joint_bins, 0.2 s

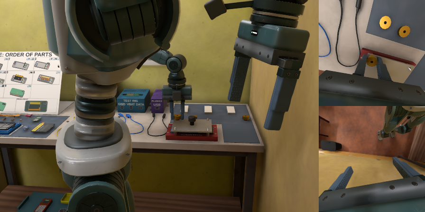R joints 12 133 -15 141 127 -68 28, 223 -331 337, -17 2 -98, -1 100 2, 110. L joints -11 73 -24 117 57 -69 -70, 285 378 52, 0 0 -100, 97 -26 0, 27. Torso joints 506. Base. Camera 1 -751 500, 18 93 -33, 98 -20 -3

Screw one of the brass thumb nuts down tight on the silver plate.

128 128 128 128 129 128 128 255 133 132 121 128 130 131 38 50 127 128 128 128
